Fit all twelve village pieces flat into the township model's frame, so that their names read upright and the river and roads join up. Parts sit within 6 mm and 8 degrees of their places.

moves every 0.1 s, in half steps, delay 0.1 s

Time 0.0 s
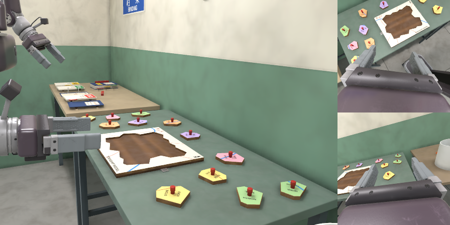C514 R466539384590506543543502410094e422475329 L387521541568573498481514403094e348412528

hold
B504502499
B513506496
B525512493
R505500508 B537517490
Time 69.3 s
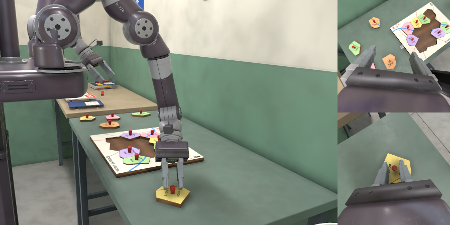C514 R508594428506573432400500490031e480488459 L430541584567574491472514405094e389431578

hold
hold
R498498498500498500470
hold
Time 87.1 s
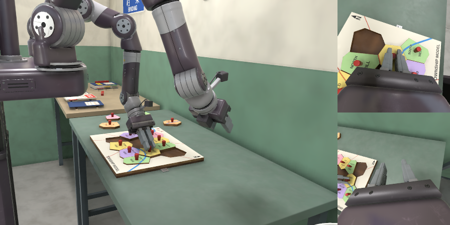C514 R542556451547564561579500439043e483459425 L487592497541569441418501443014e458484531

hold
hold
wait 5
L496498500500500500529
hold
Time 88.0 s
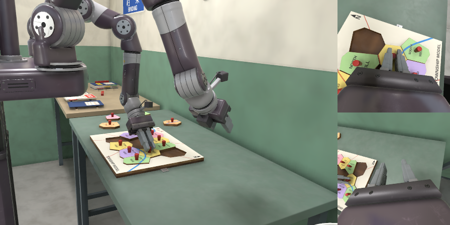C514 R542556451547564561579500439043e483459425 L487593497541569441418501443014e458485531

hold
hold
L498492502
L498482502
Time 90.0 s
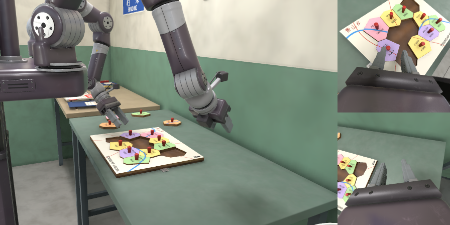C514 R542556451547564561580500439043e483459425 L452585549566568468456501410043e422478580

L438502591500476500500
L438502591500476500500
L438502591500478500500
L438502593500478500500
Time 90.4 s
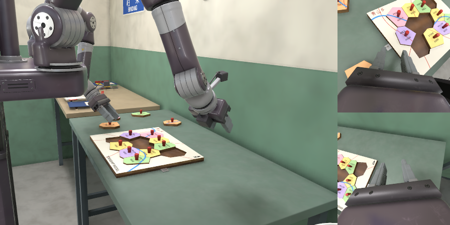C514 R542556451547564561580500439043e483459425 L439585567570568479471500404043e401478591

L441504587500476502500
L445508580500476502500
L457510563500480502500
L470508544502486500500
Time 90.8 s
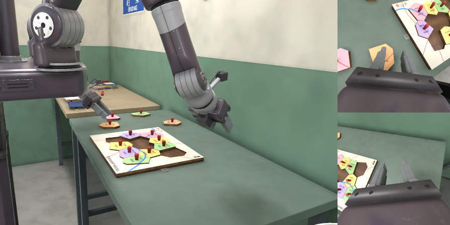C514 R542556451547564561580499439043e483459425 L427586585573568490487500401043e385478595

L484506523502492500500
hold
hold
hold
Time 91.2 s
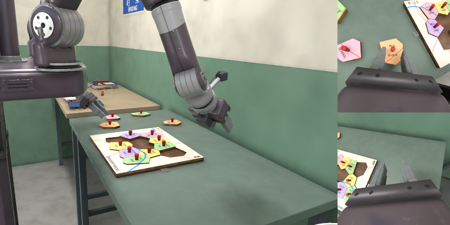C514 R542556451547564561579499439043e483459425 L423587592573568496494500400043e380479595

hold
hold
L500498498
hold
L500498498
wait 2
L514510499
L528522500498500500500
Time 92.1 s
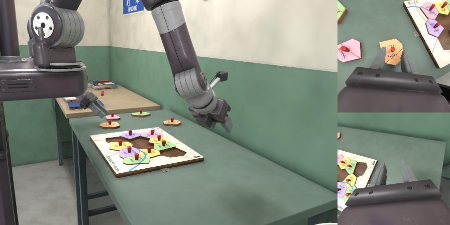C514 R542556451547564561579499439043e483459425 L423587591573568496494500400043e380479595

L534530499
L528532498500500500488
L518524497
L508514497
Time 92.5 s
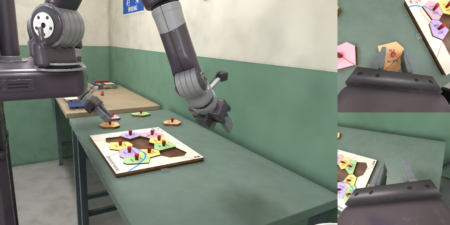C514 R542556451547564561579499439043e483459425 L429592591573568495494499400043e387485596

hold
hold
hold
L500500500500500500470
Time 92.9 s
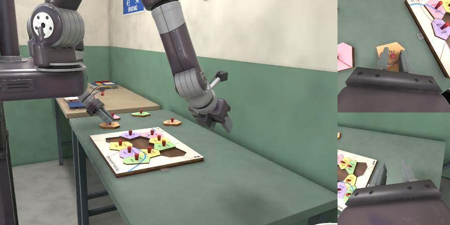C514 R542556451547564561579499439043e483459425 L431595591573568495494500400031e388487596

hold
hold
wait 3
L498480500
L498462498
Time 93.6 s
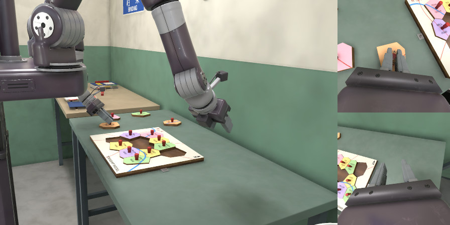C514 R542556451547564561579499439043e483459425 L431595591573568495494499400014e389487596

L502444494500498500500
L509438487
L520448476500498500500
L529466466500496500500
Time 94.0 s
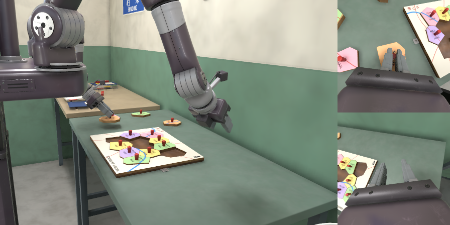C514 R542556451547564561579499439043e483459425 L432585590573569496495500400014e390477594

L536484457500496502500
L540492451500496506500
L540496449499496508500
L538496447501494508500e573490468
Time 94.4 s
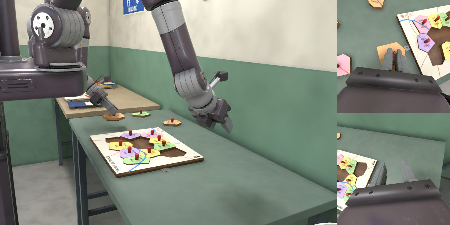C514 R542556451547564561579499439043e483459425 L440581582571570498498500400014e400472589

L538496447501494510500e578486456
L538494447501496512500e578480436
L538494449499496514500e573474424
L538492449499496516500e567468415
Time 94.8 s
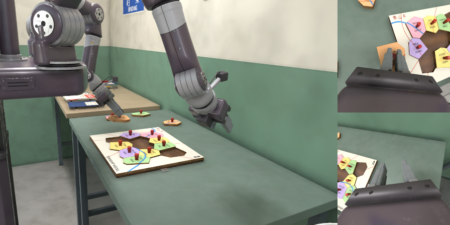C514 R542556451547564561579499439043e483459425 L449580571565576501502500400014e416469580

L538490449499496518500e562466411
L538492449498496520500e556466410
L538492449498496520500e551468414
L538492449498496520500e547470420
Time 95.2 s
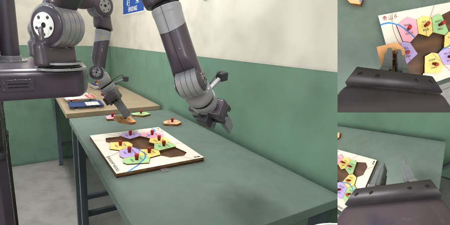C514 R542556451547564561579499439043e483459425 L457579560555584503506500400014e429462561

L538490449498496520500e534472423
L538490449498496522500
L538490449498496520500
L536490449499496518500
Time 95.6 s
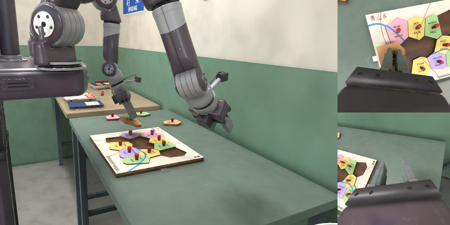C514 R542556451547564561579500439043e483459425 L466577549541591504509500400014e436456545

L536492449499496516500
L536492449497494514500
L540494449497494512500
L540498449497496508500e533506469
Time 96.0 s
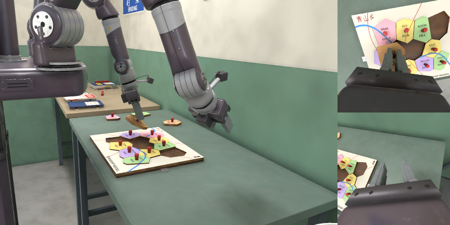C514 R542556451547564561579499439043e483459425 L475576538529595504513500401014e431457532

L540500449500498502500e531508468
L540500449500496496500
L542500449501496490500
Re502500500 L544502449501496486500e491532469
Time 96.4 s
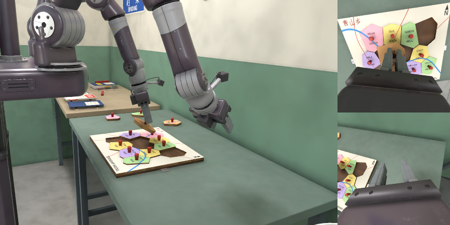C514 R543556451547564561579500439043e483459425 L484576528526596505516501401014e436460525

L546506452502496480500
L546508454502494476500
L544508455504494472500
L539508459506496470500
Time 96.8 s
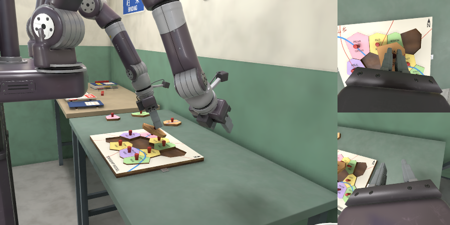C514 R542556451547564561579500439043e483459425 L495577517538592508520500402014e431470518

L541512459507496468500
L546514456507496464500
L541520461507496462500
L533528471505496466500
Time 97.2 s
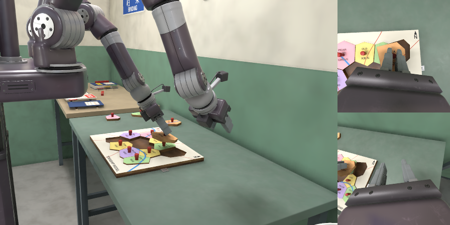C514 R542556451547564561579499439043e483459425 L505580508557581515523501403014e430479512

L520530482504498476500
L507526493503500486500e509536487
L500516498500500494500e513514493
Re502502500 Le504506498
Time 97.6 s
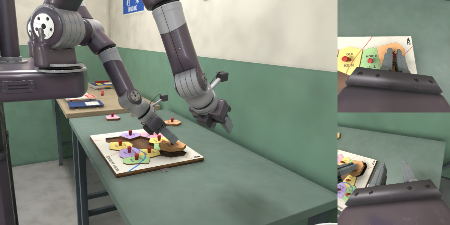C514 R542556451547564561579500439043e483459425 L510586503570569518525500403014e431491507

hold
hold
hold
hold
L496498502
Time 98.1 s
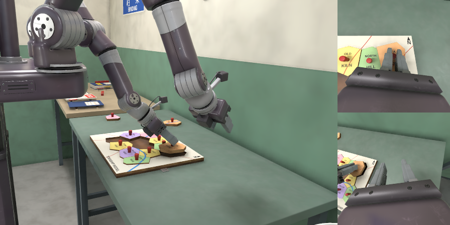C514 R542556451547564561579500439043e483459425 L510587503571568518525500403014e431491507

L496498504
hold
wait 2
L500502500498500498500
L502506500
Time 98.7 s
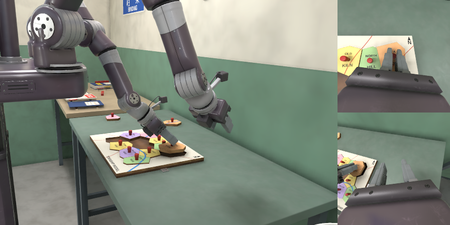C514 R542556451547564561579500439043e483459425 L510587503571568518525500403014e431491507

L502508500498500498500e512506499
L500510502e514502497
L498510500
L496510500
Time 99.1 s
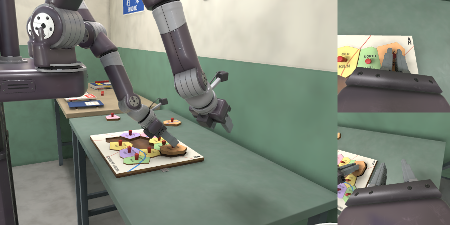C514 R542556451547564561579500439043e483458425 L511589503572568517525498403014e432493507

L496512500
L496518500e512510497
L496518502e512508497
Le506506500
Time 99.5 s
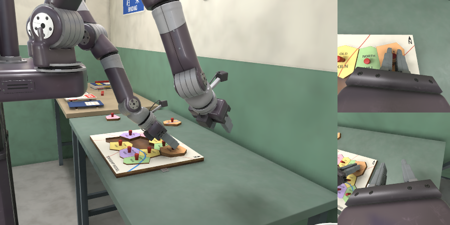C514 R542556451547564561579500439043e483459425 L511591503572567518525499403014e434494506

hold
hold
L494494505
L494482505
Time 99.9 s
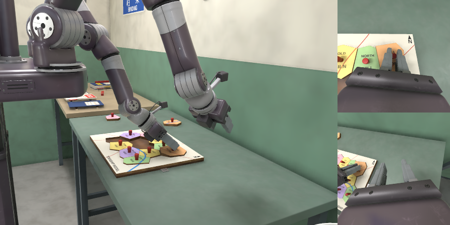C514 R542556451547564561579500439043e483459425 L511591502572567518525499403015e434494506

L498476502
L500478500
L498486500
L496494500
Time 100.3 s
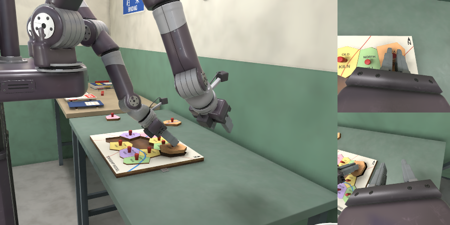C514 R543556451547564561580500439043e483459425 L511588503572568517525498403014e434491506

hold
hold
L498504502498498498500
L498508502
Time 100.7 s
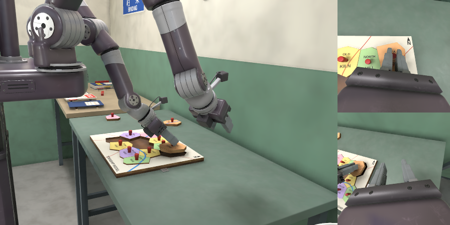C514 R542556451547564561579500439043e483458425 L511587503571568517525498403014e434490506

L498512500
L496516500
L498516500500498500500
L498514500
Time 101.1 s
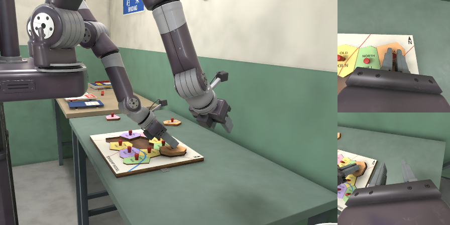C514 R542556451547564561579500439043e483458425 L511590503572567518526497403014e434493506

L498508500
L498502502
hold
hold
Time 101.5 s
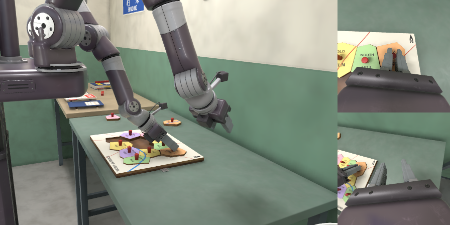C514 R542556451547564561579500439043e483458425 L511593503572567518527498404014e435495506

L498498500500500500529
hold
hold
hold
